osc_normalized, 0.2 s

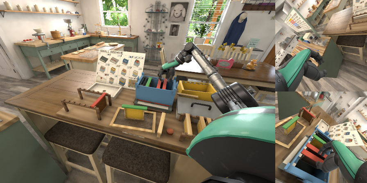R 487 -563 1095, 0 0 -100, 79 61 0, 25, tips 15 27 124, 24 67 125, 6 66 125, -10 40 66, -22 39 59. L 367 393 1272, 0 0 -100, -100 -1 0, 25, tips 15 -26 125, 24 -67 126, 7 -67 126, -10 -40 66, -21 -39 59. Base. Head -36 32. Camera 90 -52 1419, 67 -49 -56, -58 -81 2

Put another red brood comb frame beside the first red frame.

[0.002, -0.001, 0.091, 0.000, 0.000, 0.000, 0.49, 0.000, 0.000, 0.000, 0.000, 0.000, 0.000, 0.000, 0.000, 0.000, 0.000, 0.000, 0.000, 0.000, 0.000, 0.000, 0.000, 0.000, 0.000, 0.000, 0.000, 0.000, 0.47, 0.000, 0.000, 0.000, 0.000, 0.000, 0.000, 0.000, 0.000, 0.000, 0.000, 0.000, 0.000, 0.000, 0.000, 0.000, 0.000, 0.000, 0.000, 0.000, 0.000]
